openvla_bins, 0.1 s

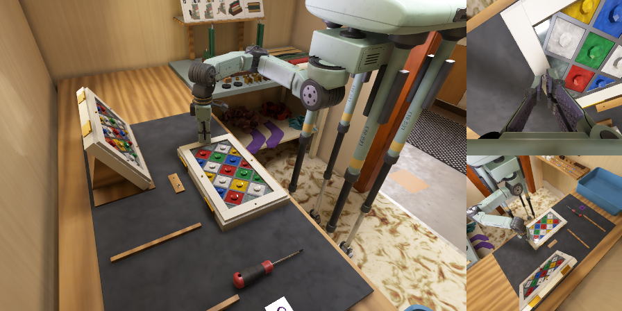R -107 -69 989, -3 79 61, 4 61 -79, 7. Base. Camera 622, 3 -79 -61

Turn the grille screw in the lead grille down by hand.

128 127 129 127 162 155 0 128 128 128
